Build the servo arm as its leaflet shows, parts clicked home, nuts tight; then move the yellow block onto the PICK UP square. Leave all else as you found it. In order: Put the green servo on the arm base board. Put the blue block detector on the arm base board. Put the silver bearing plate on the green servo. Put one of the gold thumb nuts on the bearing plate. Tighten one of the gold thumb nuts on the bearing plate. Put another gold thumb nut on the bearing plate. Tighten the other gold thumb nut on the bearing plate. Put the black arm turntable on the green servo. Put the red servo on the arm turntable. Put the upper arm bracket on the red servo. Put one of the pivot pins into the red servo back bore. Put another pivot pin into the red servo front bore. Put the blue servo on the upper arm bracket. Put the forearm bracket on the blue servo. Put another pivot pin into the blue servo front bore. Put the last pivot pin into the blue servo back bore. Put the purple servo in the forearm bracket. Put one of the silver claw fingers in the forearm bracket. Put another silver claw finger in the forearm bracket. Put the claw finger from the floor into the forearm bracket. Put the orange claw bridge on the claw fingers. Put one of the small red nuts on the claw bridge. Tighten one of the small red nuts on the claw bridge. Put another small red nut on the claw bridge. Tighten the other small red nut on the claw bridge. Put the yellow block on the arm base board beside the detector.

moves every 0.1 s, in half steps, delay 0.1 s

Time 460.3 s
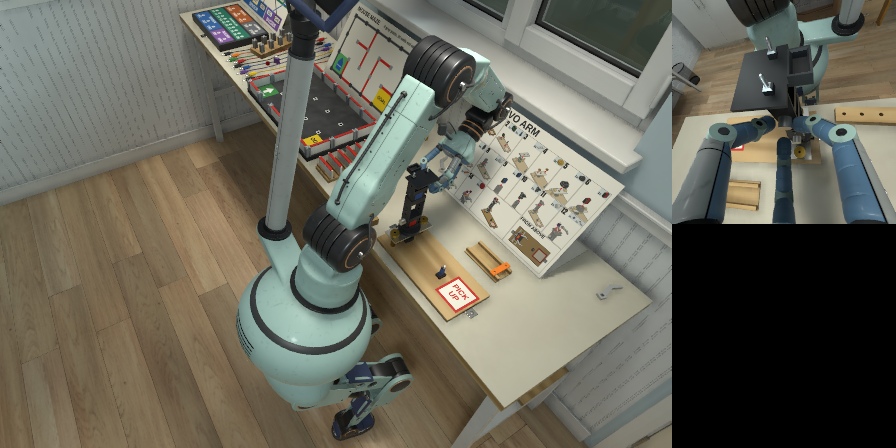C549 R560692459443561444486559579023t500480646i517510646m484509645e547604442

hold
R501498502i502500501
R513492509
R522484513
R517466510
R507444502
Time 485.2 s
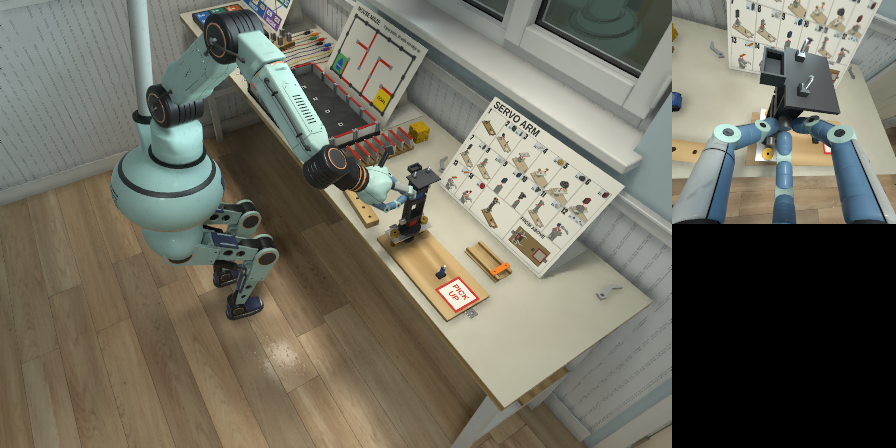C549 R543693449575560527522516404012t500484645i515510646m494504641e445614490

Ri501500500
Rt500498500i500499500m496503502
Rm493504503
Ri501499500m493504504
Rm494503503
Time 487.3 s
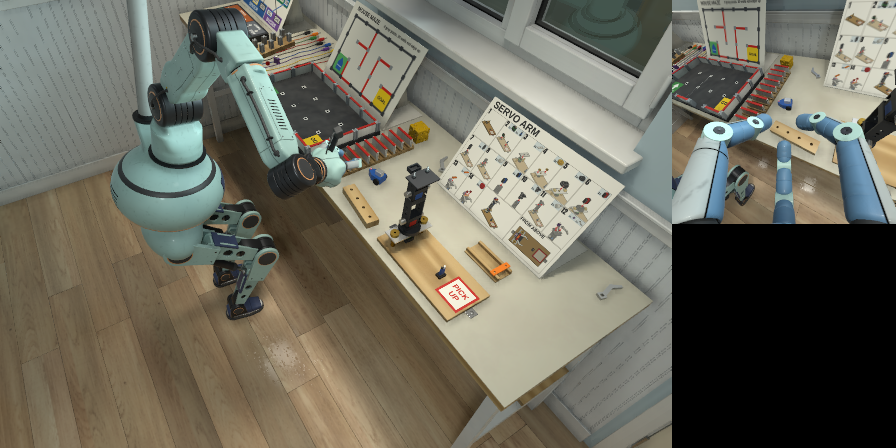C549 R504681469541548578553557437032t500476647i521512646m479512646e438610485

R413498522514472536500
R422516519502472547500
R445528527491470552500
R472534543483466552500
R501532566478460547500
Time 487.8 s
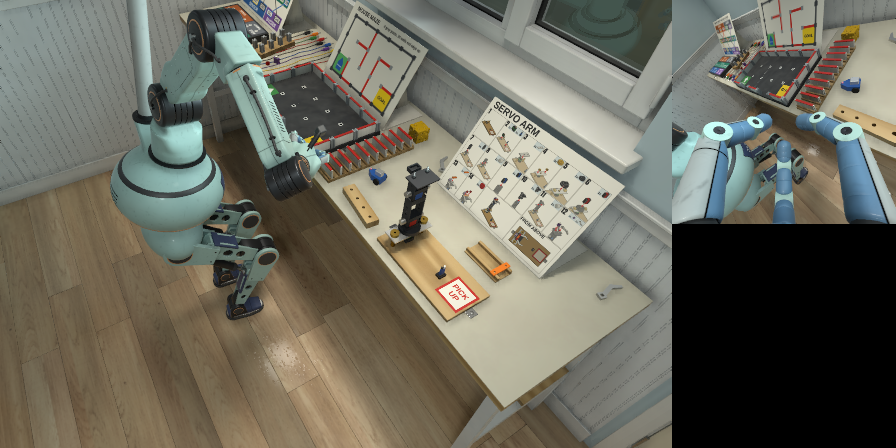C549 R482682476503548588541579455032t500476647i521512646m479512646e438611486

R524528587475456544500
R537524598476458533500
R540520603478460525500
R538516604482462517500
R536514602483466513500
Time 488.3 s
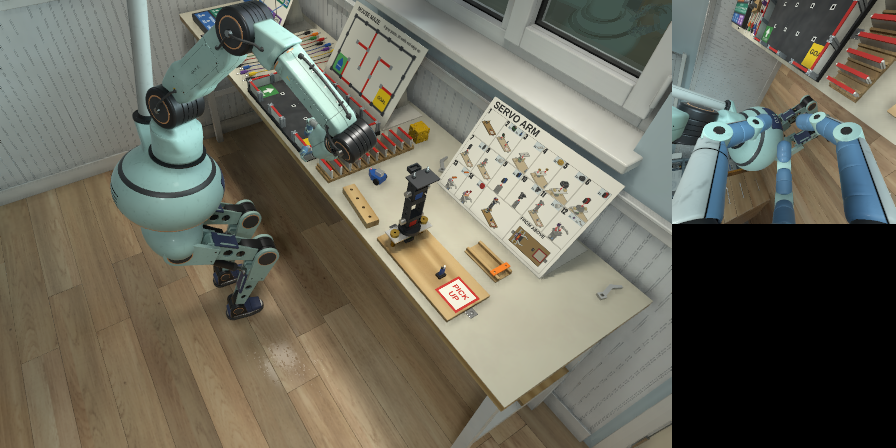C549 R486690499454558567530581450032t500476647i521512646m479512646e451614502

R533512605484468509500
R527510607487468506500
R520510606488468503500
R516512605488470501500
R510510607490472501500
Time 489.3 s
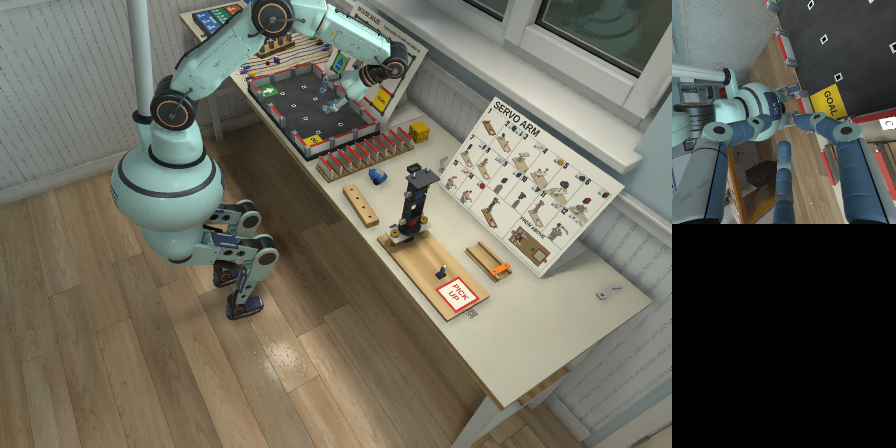C549 R493696556425565512554572456032t500476647i521512646m479512646e461621539

R494508562497486497500
R497504519
hold
hold
R497510544500490494500
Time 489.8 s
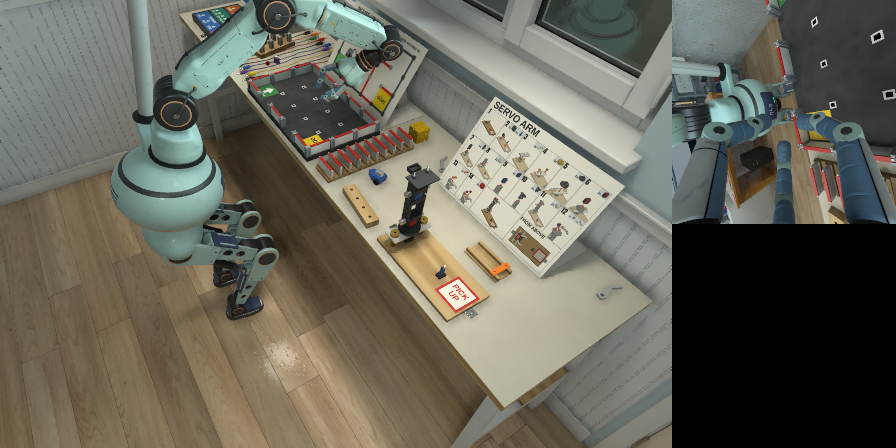C549 R492697569425567502561569461032t500476647i521512646m479512646e461623548

R493520589500480485500
R491526606499478482500
R491528604502480479500
R491530604504482478500
R488530603504482478500
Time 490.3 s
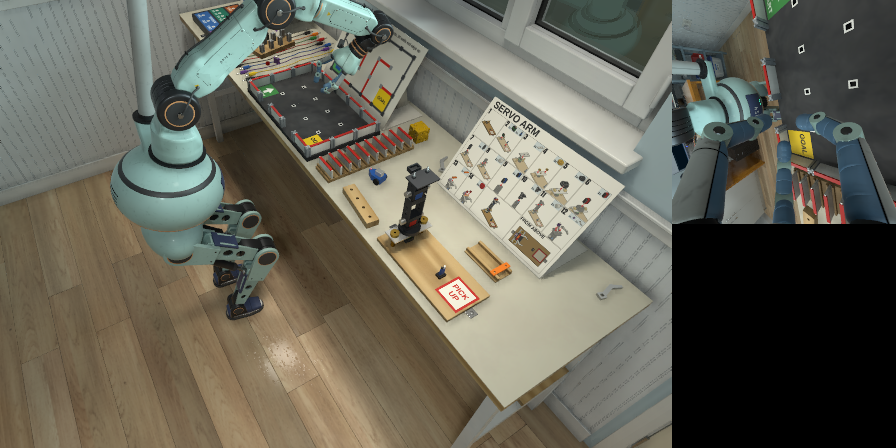C549 R490703590435575491574561472032t500476647i521512646m479512646e458625559

R484528602506482478500
R482524602509482479500
R480524601511482478500
R476524602511482478500
R471520599511482480500
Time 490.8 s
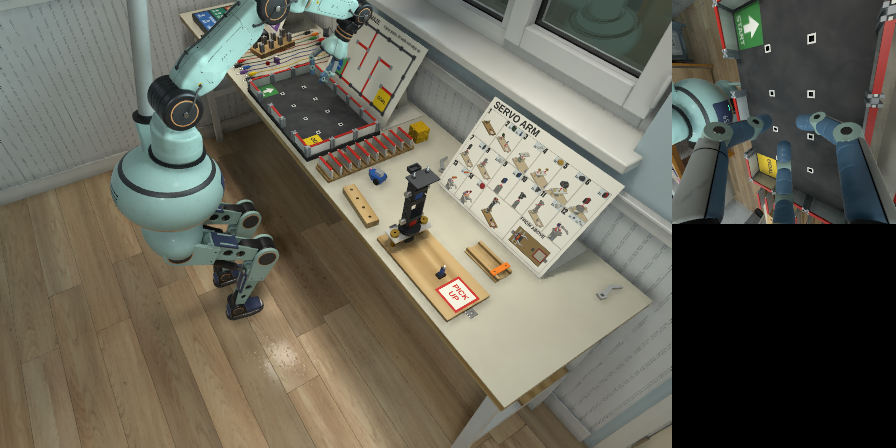C549 R486711618453587486589546490032t500476647i521512646m479512646e452628573

R467520600511482480500
R462518597512482482500
R460516596512480482500
R455516595514480482500
R451514594514480484500
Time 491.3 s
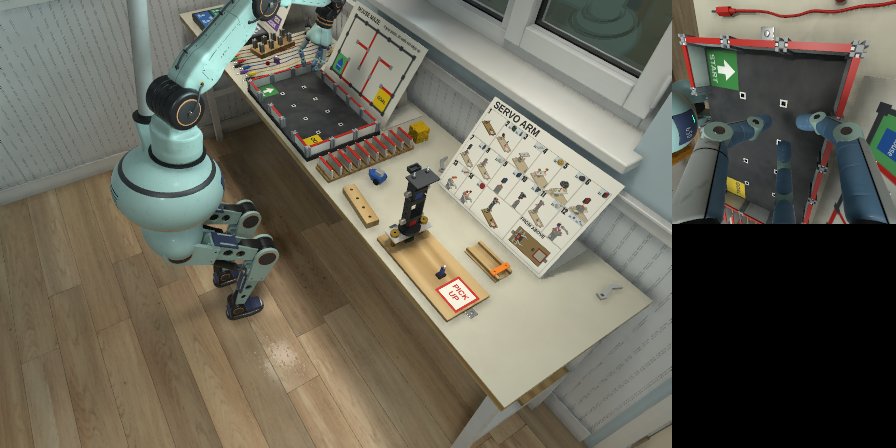C549 R477716645472595488595529511032t500476647i521512646m479512646e444632586

R445512589513480486500
R441514587511478487500
R436514586510478485500
R433512582510478485500
R430512577511476487500
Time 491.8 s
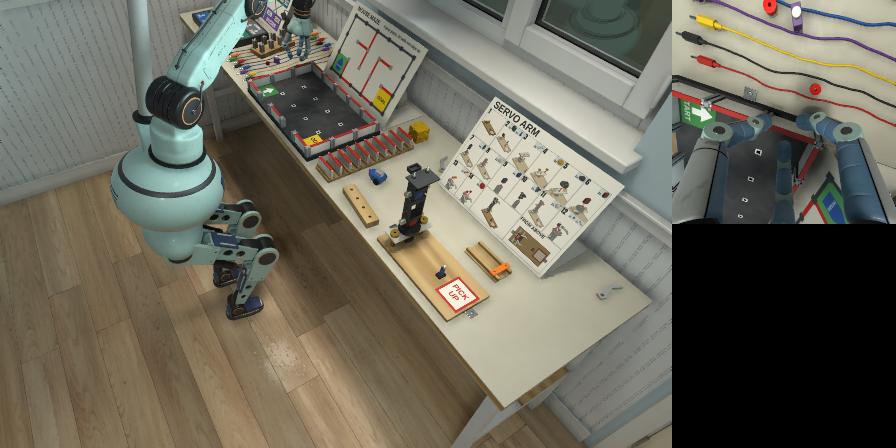C549 R462720670487599494593514533032t500476647i521512646m479512646e433637597

R426514572509476487500
R434510561509480489500
R445512548506482492500
R467516530505488495500
R483524515
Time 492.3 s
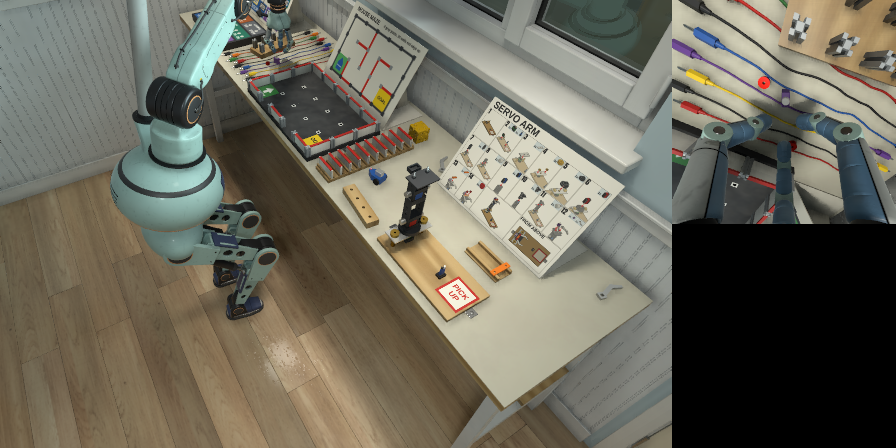C549 R444723688499600501585501552032t500476647i521512646m479512646e422642606

R495516505
hold
hold
hold
hold
R499522498499506498500
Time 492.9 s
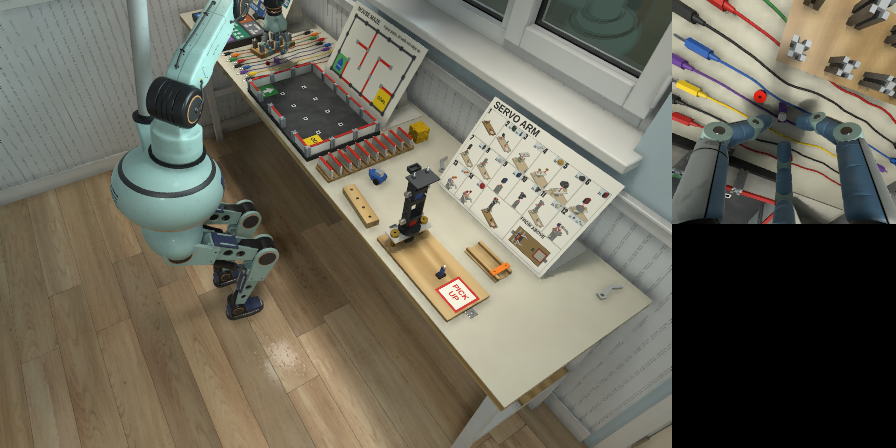C549 R441726690500600502585499553032t500476647i521512646m479512646e420643607

R497542497499510498500
R498544499500508500500
R500532500
R500518500
hold
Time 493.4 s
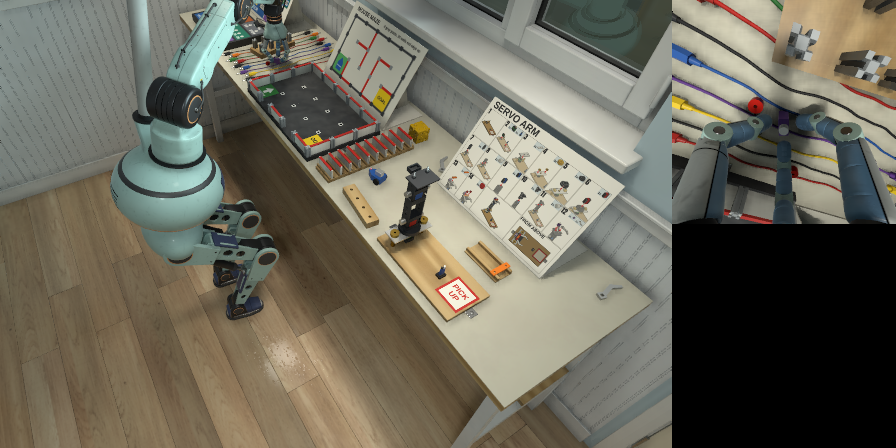C549 R441735690500600502587499549032t500476647i521512646m479512646e421646608

hold
Rt500506500i496498500m505497500
Rt500512500i490494500m510494500
Rt500512500m510494500
Rt500505500i491495500m506496500
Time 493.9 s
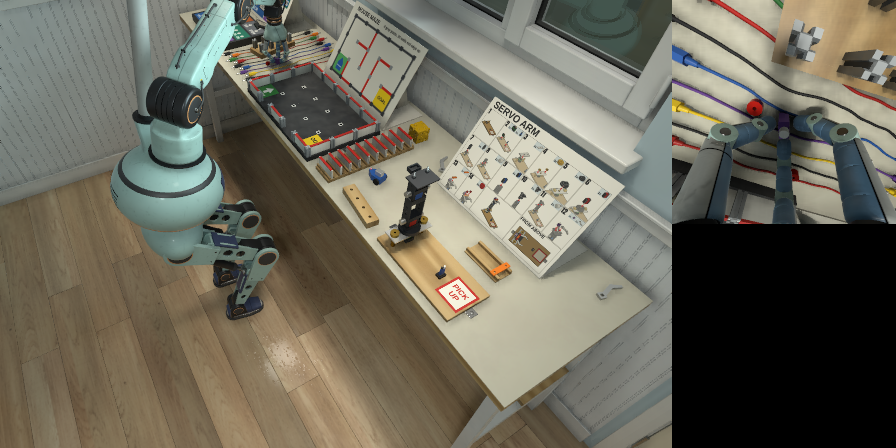C549 R441736689500600502587499549020t500483647i516509647m485509647e421646608

Rt500505500i496497500m505497500
Rt500504498i496498498m504498498
Rt500508496i492495495m509495495
Rt500510494i488493492m512493492
hold
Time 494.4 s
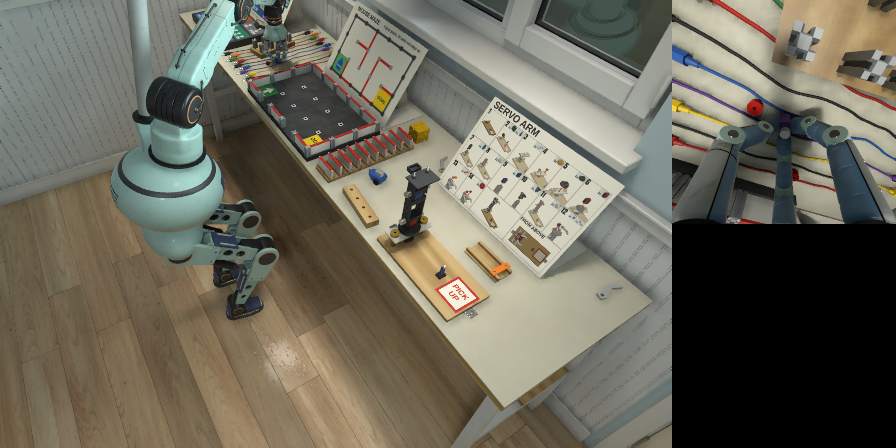C549 R441736689500600502587499549011t500487647i513508647m489507647e421646608

hold
Rm510494494
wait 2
R500480500
R499458498
R501438496
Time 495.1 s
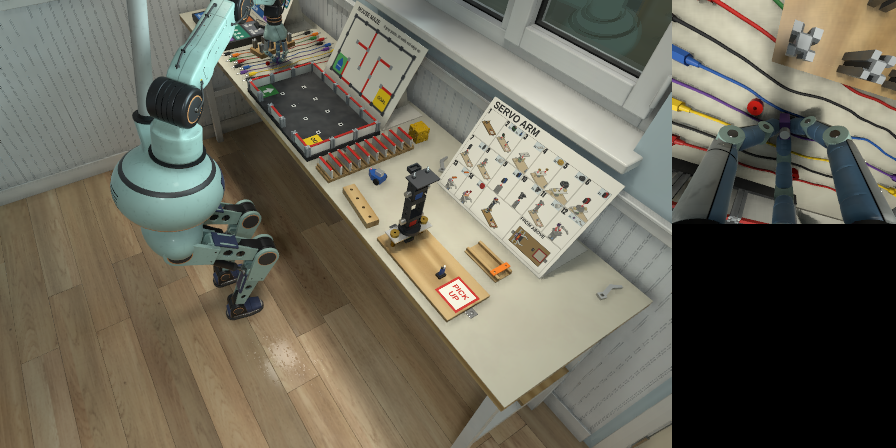C549 R441734690500600502587499549010t500488646i512507646m489506646e421645608

R501430489500496500500i490492494
R505434465500488500500
R509442442500480500500
R512448422501472502500
R511452410499468502500
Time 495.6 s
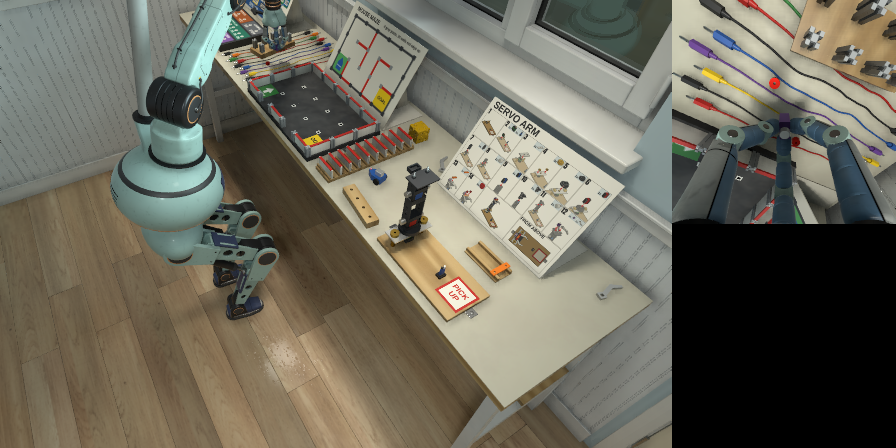C549 R442717682500600502583498556010t500488646i512507646m489506646e421631600

R511456404498466501500
R513456403498466501500
R512456406498466501500
R513460411499468502500
R509468427499474502500
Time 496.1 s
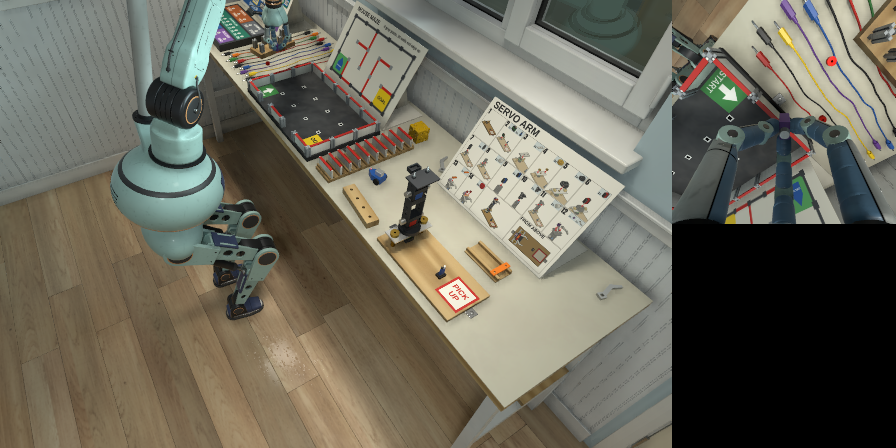C549 R446705657499600503561498579010t500487646i512507646m489506646e421609579

R507476448498482501500
R503488474498490501500
R502496491
hold
hold
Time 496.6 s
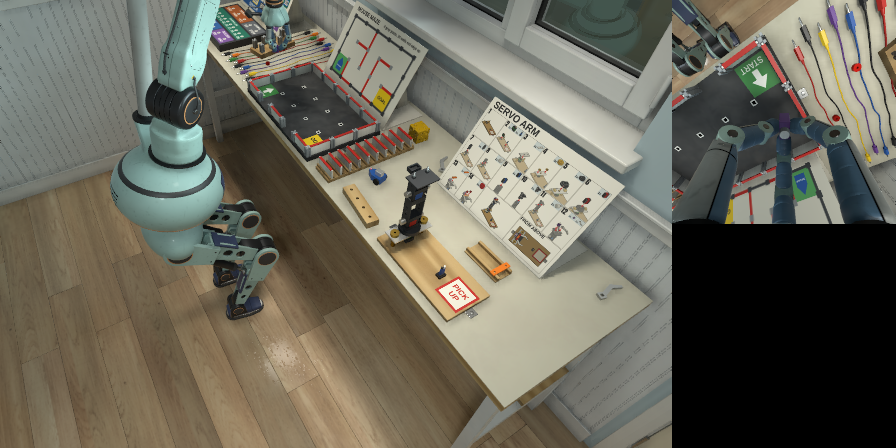C549 R447699645498600502549499587010t500487646i512507646m489506646e420602569

hold
Ri490491493m510495494 B500499500
B500497500
B501495500
B501492500
B502490500
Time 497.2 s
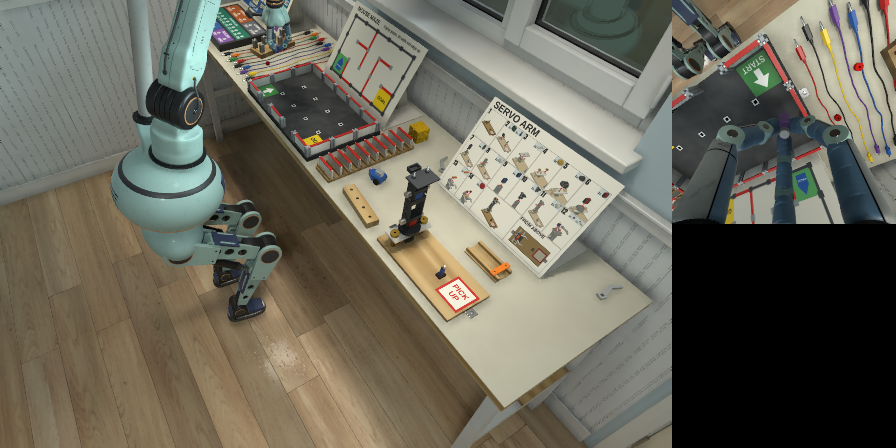C549 R448699644498600502549500587010t500487646i513506646m490506646e421602568

B502488500
B502486500
Ri489492493m508494495 B502484500
B503482500
B503481500
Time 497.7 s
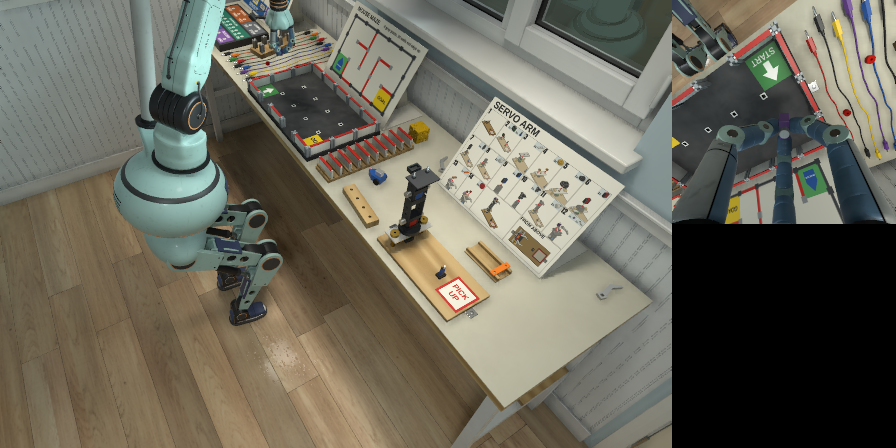C549 R452699638498600502549500587010t500487646i513506646m490506646e425602562

B503479500
B503476500
B504474500
B504473501
B505472501
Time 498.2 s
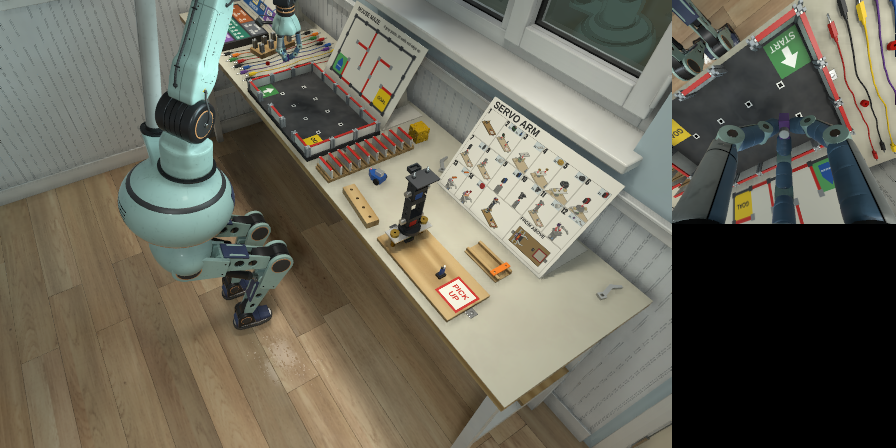C549 R459699628498600502549500587010t500487646i513506646m490506646e432602552

B505470500
B505469500
B505467500
B505466500
B505465500
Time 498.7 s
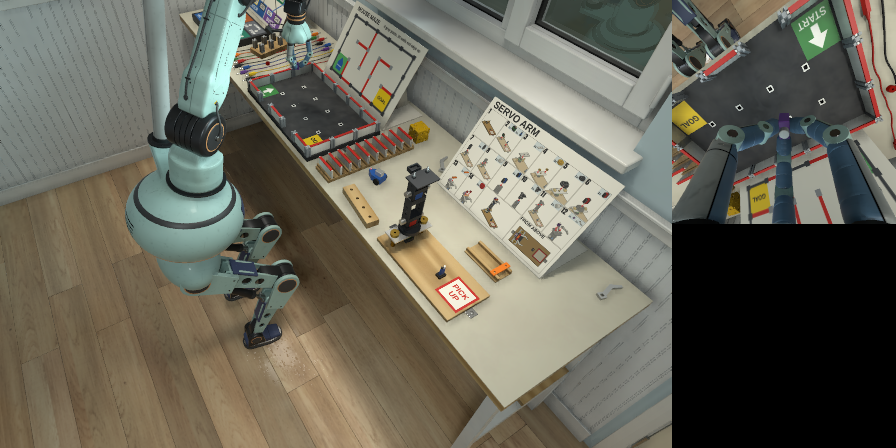C549 R468699615498600502549500587010t500487646i513506646m490506646e441602538

B505464500
B506463500
B506462500
B506461501
B506460501
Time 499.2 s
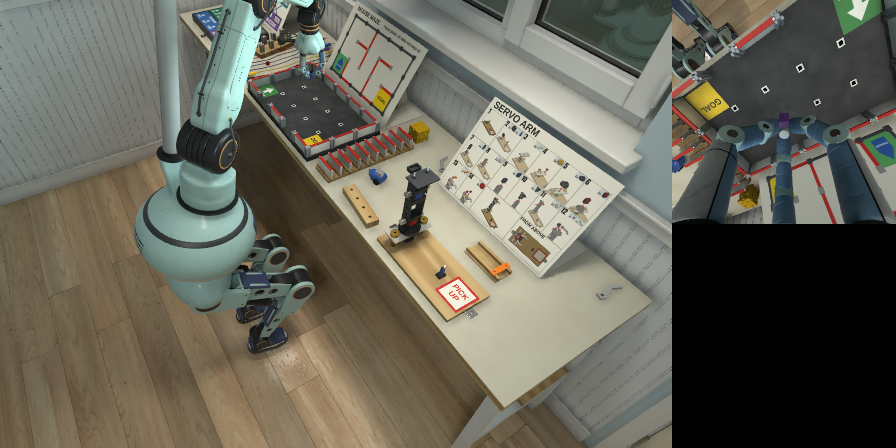C549 R480699598498600502549500587010t500487646i513506646m490506646e453602522

B506460500
Rt501510495i489493493m507494495 B506460500
B506460500
B506460500
B506460500
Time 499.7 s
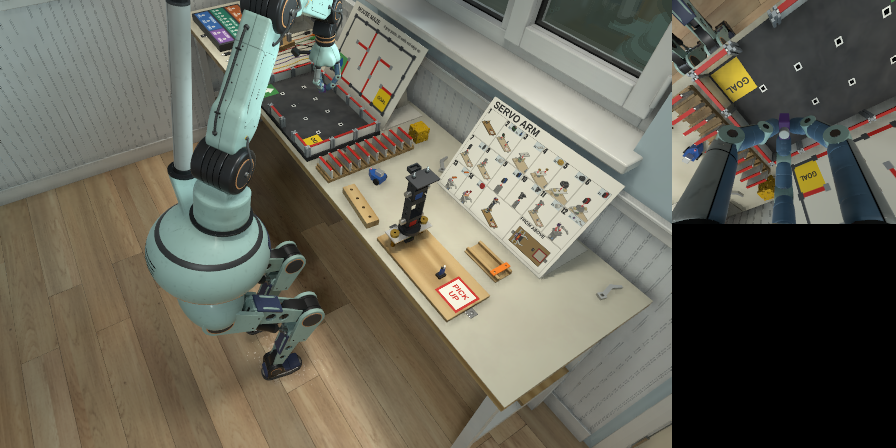C549 R492699580498600502549500587010t500487646i512507646m489506646e465602504

B506460500
B506460500
B506461500
B506461501
B506462501
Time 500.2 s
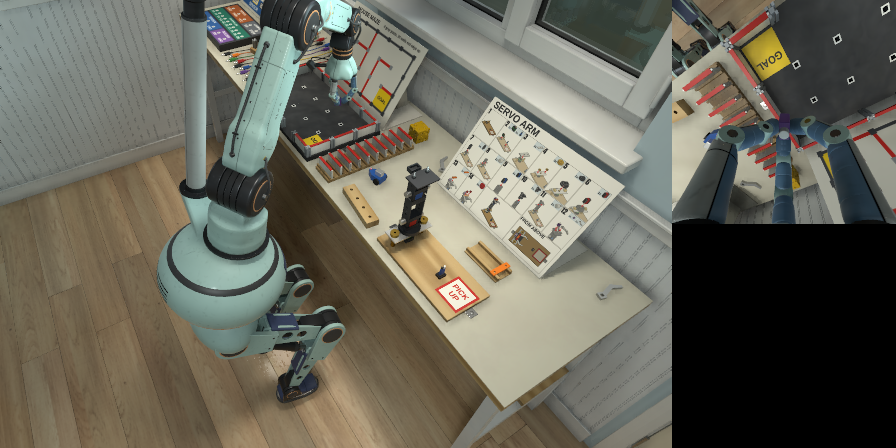C549 R505699561498600502549500587010t500487646i512507645m489506646e478602485

B506462500
B505463500
B505464500
Rt501510495i490491494m508495496 B505465500
B505466500
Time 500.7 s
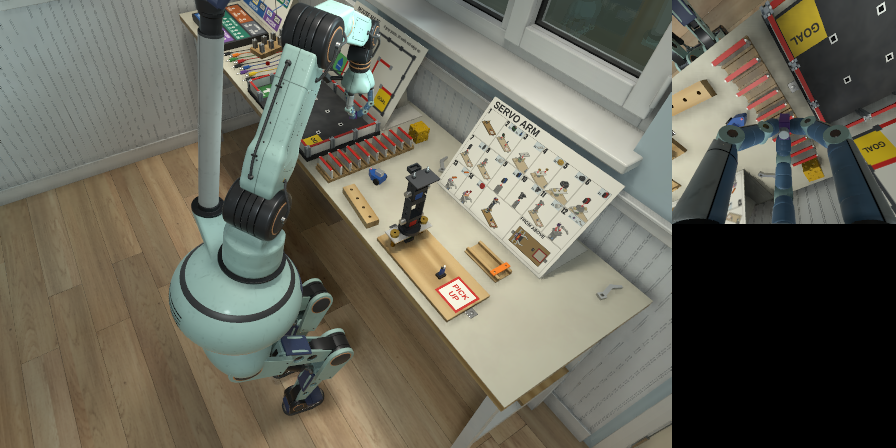C549 R515699546498600502549500587010t500487646i512507645m489506646e490602468

B505467500
B505469500
B505471500
B504472501
B504473501
